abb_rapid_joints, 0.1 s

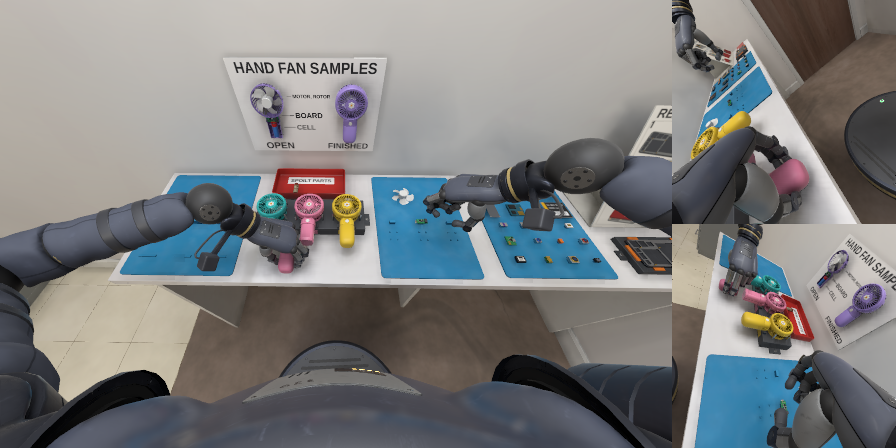R joints 95 85 -96 131 94 -52 -7, 400 -250 124, 0 0 -100, 61 79 0, 15, tips 18 26 106, 17 68 108, 6 43 74, -10 40 66, -21 39 60. L joints 62 56 -79 124 89 -56 -33, 367 109 22, 0 0 -100, 6 100 0, 33, tips 16 -22 125, 24 -70 126, 7 -70 125, -10 -43 56, -22 -42 51. Torso joints 622. Base. Head -2 55. Camera 122 -3 523, 57 -2 -82, -4 -100 0
T_ROB_R: MoveAbsJ [95.4,84.9,-96.4,131.2,94.3,-52.2,-7.5], vmax, fine, tool0;
T_ROB_R: g_MoveTo 14.6;
T_ROB_R: Set_thumb [17.5,26.2,105.8];
T_ROB_R: Set_index [17.2,68.4,107.5];
T_ROB_R: Set_middle [6.4,43.2,74.1];
T_ROB_R: Set_ring [-9.7,40.0,66.1];
T_ROB_R: Set_little [-21.4,39.2,59.6];
T_ROB_L: MoveAbsJ [62.2,56.3,-79.0,124.2,89.4,-56.1,-32.6], vmax, fine, tool0;
T_ROB_L: g_MoveTo 33.3;
T_ROB_L: Set_thumb [15.7,-21.9,124.5];
T_ROB_L: Set_index [23.7,-70.3,125.6];
T_ROB_L: Set_middle [6.7,-70.1,125.0];
T_ROB_L: Set_ring [-9.7,-42.8,56.1];
T_ROB_L: Set_little [-22.0,-41.8,51.1];
Set_torso [622.2];
Set_base [0.0,0.0,0.0];
Set_head [-2.0,55.0];

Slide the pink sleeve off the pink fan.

T_ROB_R: MoveAbsJ [95.4,85.0,-96.4,131.1,94.4,-52.2,-7.6], vmax, fine, tool0;
T_ROB_R: g_MoveTo 14.8;
T_ROB_R: Set_thumb [17.5,27.1,105.4];
T_ROB_R: Set_index [17.2,68.3,107.5];
T_ROB_R: Set_middle [6.5,43.2,74.2];
T_ROB_R: Set_ring [-9.8,40.1,65.3];
T_ROB_R: Set_little [-21.2,39.3,59.7];
T_ROB_L: MoveAbsJ [62.3,56.3,-79.0,124.2,89.4,-56.1,-32.5], vmax, fine, tool0;
T_ROB_L: g_MoveTo 37.6;
T_ROB_L: Set_thumb [14.7,-19.9,124.5];
T_ROB_L: Set_index [23.7,-73.3,125.6];
T_ROB_L: Set_middle [7.7,-74.1,125.0];
T_ROB_L: Set_ring [-9.9,-42.2,56.4];
T_ROB_L: Set_little [-21.7,-41.9,51.3];
Set_base [0.1,0.0,0.0];
Set_head [-1.9,54.9];
